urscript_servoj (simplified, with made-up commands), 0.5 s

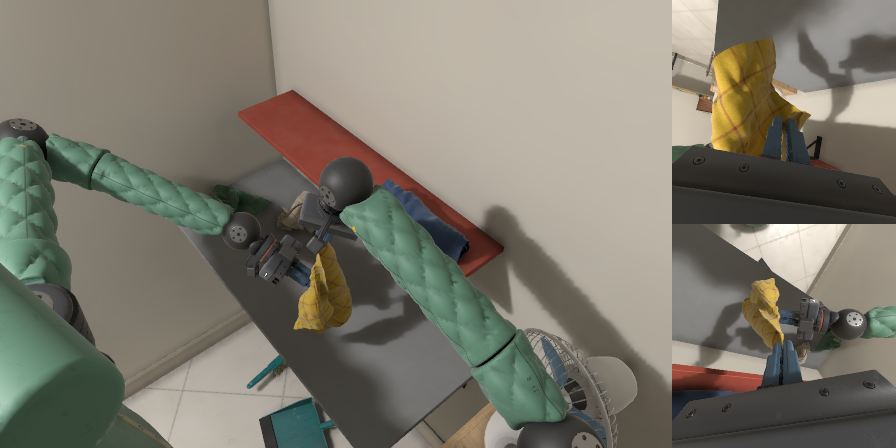R joints 81 10 -69 111 -94 91 -127, 573 243 409, -2 34 -94, -72 65 25, 2. L joints 86 85 -112 131 111 -12 -44, 586 298 197, 46 -75 -48, 85 53 -1, 8. Torso joints 751. Base. Camera 208 -330 1164, 39 57 -72, 82 -57 0
right: servoj([1.4107, 0.1679, -1.1997, 1.9349, -1.6408, 1.5962, -2.2221])
right: rq_move(251)
left: servoj([1.4963, 1.4845, -1.9583, 2.2847, 1.9441, -0.2181, -0.7614])
left: rq_move(237)
set_torso([0.751])
set_base([0.000, 0.000, 0.0000])

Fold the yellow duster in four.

right: servoj([1.4107, 0.1678, -1.1996, 1.9349, -1.6408, 1.5963, -2.2204])
right: rq_move(255)
left: servoj([1.4934, 1.4772, -1.9605, 2.2833, 1.9375, -0.2107, -0.7537])
left: rq_move(253)
set_base([0.000, 0.000, 0.0002])
